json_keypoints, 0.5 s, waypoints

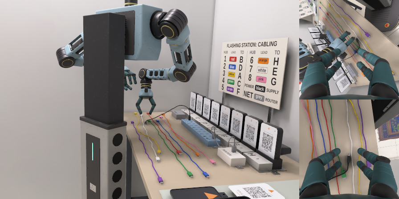R 239 67 78, -24 -25 -94, -71 71 0, 39, tips 19 -27 131, 19 27 131, -19 27 131, -19 -28 131. L 249 209 215, -1 -71 -71, 0 71 -71, 38, tips 19 27 131, 19 -27 131, -19 -27 131, -19 28 131. Base. Camera -780 -900 407, 72 67 -18, 68 -73 3
{"right": {"points": [268.1, 97.5, 190.2, 259.7, 46.8, 77.8, 218.2, 88.1, 77.6], "thumb": [18.6, -27.5, 130.9], "index": [18.6, 27.3, 131.0], "middle": [-18.6, 27.4, 131.2], "ring": [-18.6, -27.6, 130.7]}, "left": {"points": [250.0, 294.3, 299.8, 249.4, 230.1, 194.2, 249.3, 188.8, 235.5], "thumb": [18.7, 27.5, 131.1], "index": [18.6, -27.2, 130.7], "middle": [-18.6, -27.3, 130.9], "ring": [-18.6, 27.5, 130.9]}, "base": [0.0, 0.0, 0.000]}

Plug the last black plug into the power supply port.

{"right": {"points": [269.5, 101.1, 174.9, 261.0, 51.1, 62.3, 219.8, 92.6, 62.2], "thumb": [18.5, -28.0, 130.8], "index": [18.6, 27.3, 130.9], "middle": [-18.6, 27.6, 131.2], "ring": [-18.6, -28.0, 130.6]}, "left": {"points": [250.3, 293.6, 299.8, 249.6, 229.6, 194.1, 249.6, 188.0, 235.7], "thumb": [18.7, 27.7, 131.1], "index": [18.6, -27.5, 130.8], "middle": [-18.6, -28.1, 131.1], "ring": [-18.6, 28.1, 131.4]}, "base": [-0.1, 0.0, 0.000]}
